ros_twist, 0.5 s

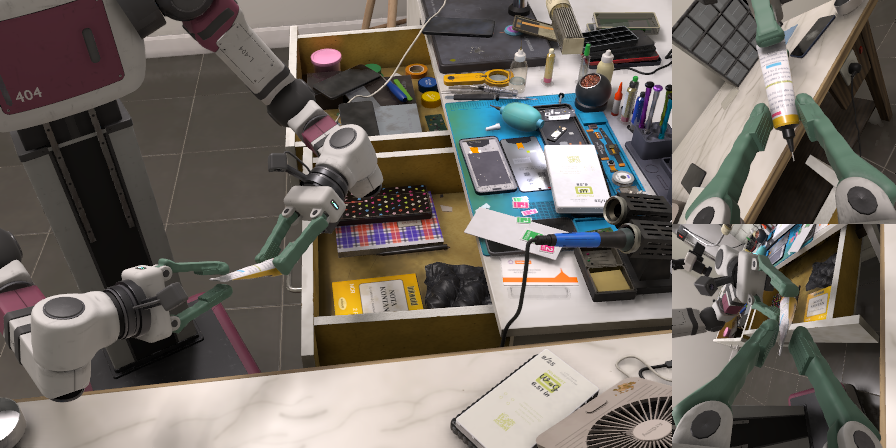R 456 78 285, -24 91 -34, 48 -20 -85, 13. L 435 169 256, 46 -85 -26, -85 -34 -41, 25. Camera 1134 -56 963, -68 31 -67, 48 88 -7

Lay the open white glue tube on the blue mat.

right_twist: {linear: {x: 0.005, y: -0.020, z: 0.007}, angular: {x: 0.01, y: 0.01, z: 0.01}}
right_gripper: {position: 0.040}
left_twist: {linear: {x: -0.008, y: 0.029, z: -0.010}, angular: {x: 0.00, y: 0.00, z: 0.00}}
left_gripper: {position: 0.015}
